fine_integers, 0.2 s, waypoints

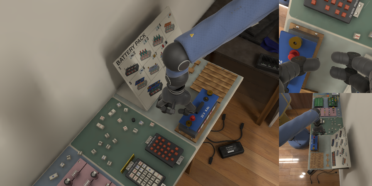R 643 -202 118, 2 -3 -100, 85 53 0, 17, tips 0 -21 158, 15 19 160, -15 19 160. Base. Camera 263 183 1092, 47 -28 -83, -62 -78 -9
64289,-20205,11841,15044,27191,-260,1722,0,-2064,15815,1517,1907,16016,-1517,1909,15990,0,0,0

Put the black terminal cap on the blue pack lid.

68094,-16641,10783,13327,27682,-283,1688,0,-2093,15824,1517,1920,16009,-1517,1939,16006,0,-3,-4
